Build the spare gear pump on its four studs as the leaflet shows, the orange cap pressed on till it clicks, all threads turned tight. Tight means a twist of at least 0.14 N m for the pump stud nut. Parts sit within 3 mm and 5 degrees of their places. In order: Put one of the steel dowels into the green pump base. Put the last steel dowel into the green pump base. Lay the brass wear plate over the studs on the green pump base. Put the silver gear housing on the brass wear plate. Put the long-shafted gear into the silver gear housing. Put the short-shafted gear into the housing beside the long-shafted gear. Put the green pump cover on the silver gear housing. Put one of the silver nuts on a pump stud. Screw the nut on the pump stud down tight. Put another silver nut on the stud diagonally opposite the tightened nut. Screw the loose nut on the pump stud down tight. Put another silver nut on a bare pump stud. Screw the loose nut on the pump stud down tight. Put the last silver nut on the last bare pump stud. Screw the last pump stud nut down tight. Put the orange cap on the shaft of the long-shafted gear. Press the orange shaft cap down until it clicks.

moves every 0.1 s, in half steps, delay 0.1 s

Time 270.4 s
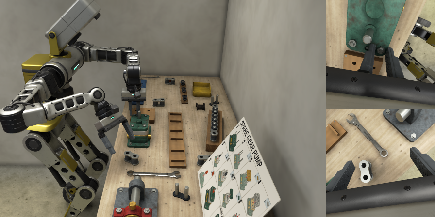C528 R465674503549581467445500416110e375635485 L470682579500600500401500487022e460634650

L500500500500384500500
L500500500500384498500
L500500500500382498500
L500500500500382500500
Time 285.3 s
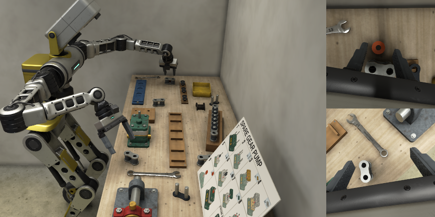C528 R465674503549581467445500416110e375635485 L517694739513589544596500472050e439638725

L501536508
L501528506
L500520504
hold
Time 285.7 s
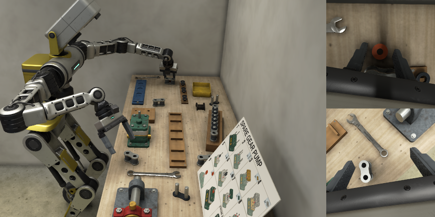C528 R465674503549581467445500416110e375635485 L517702740511589544597501474050e440641723

L500502500500500500460
L500500500500500500460
L500500500500500500469
hold
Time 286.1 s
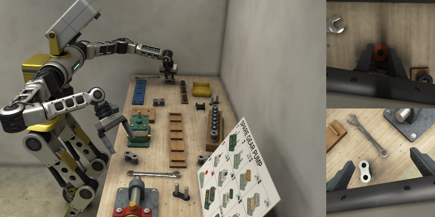C528 R465674503549581467445500416110e375635485 L517703741511589544597500474031e440642723

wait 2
L500488500
L500474500
L502460496498504502500
L503454494498508504500
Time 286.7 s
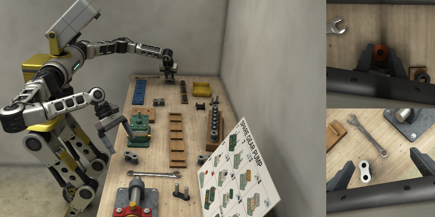C528 R465674503549581467445500416110e375635485 L517700741511589544597500474031e440641723

L503442486496512504500
L502432474495516506500
L500418454495522510500
L496410431493530511500
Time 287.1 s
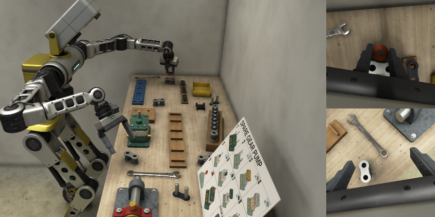C528 R465674503549581467445500416110e375635485 L518688737512591540594503465031e440636724

L493412415491534511500
L490420405491536513500
L487428396491540513500
L485436390491544511500e514468481
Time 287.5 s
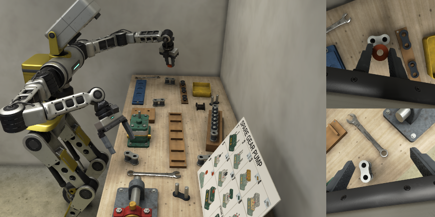C528 R465674503549581467445500416110e375635485 L517669720513594532582508443031e441629722

L484442388489544509500
L482446386489546509500
L482452382489548509500
L480456380489550507500e519472468
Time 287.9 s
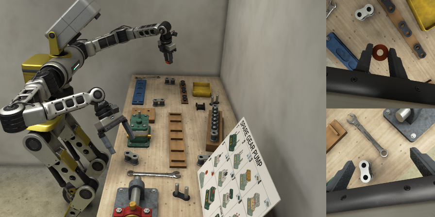C528 R465674503549581467445500416110e375635485 L513656695515597520557508419031e444623718

L478462380490550505500e517464465
L478466380490550503500
L477470376490552501500
L477472376488554501500
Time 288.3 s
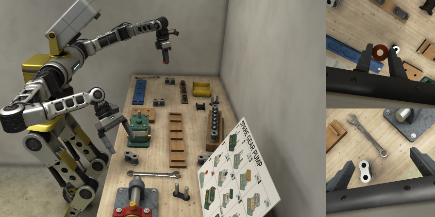C528 R465674503549581467445500416110e375635485 L508647669516598507523503403031e448617710

L475476375488552499500
L475480375490552497500
L473486373490552495500
L471490373489550493500
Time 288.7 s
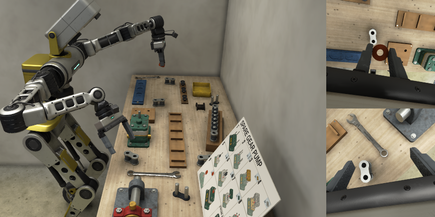C528 R465674503549581467445500416110e375635485 L503642642517598493482496402031e454615699

L471494375489548491500
L469498377491548489500
L467506377491546489500
L465514376491544489500
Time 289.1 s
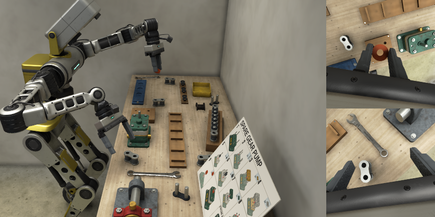C528 R465674503549581467445500416110e375635485 L496640614518596479447492416031e458615686

L464524380491542487500
L462532384491540485500
L457548394493538485500
L456564406493534487500
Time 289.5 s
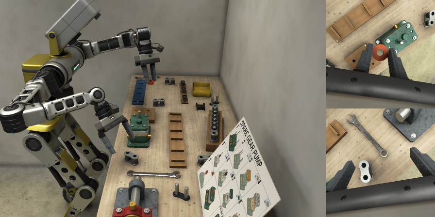C528 R465674503549581467445500416110e375635485 L488645588518593468422493437031e460618671

L460570430493528489500
L466568457495522492500
L476558480497514494500
L485542491498510496500
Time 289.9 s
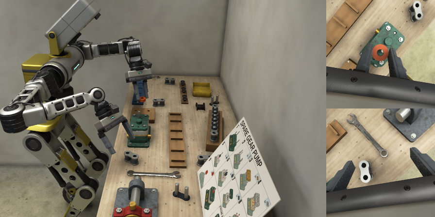C528 R465674503549581467445500416110e375635485 L479659572518590460410498456031e462625664

L490530497498506496500
L494520501498504498500
L496512502
hold
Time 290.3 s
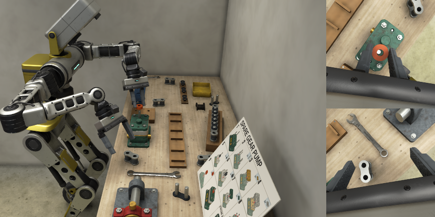C528 R465674503549581467445500416110e375635485 L476667570518589458408500461031e462630665

L500500500
hold
hold
L502502500502500500500
L502506500
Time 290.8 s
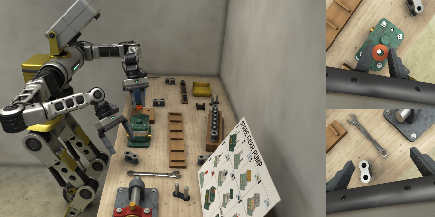C528 R465674503549581467445500416110e375635485 L476667571518589458408500461031e462630665

L502508500
L502510500
L502510500
L502510500
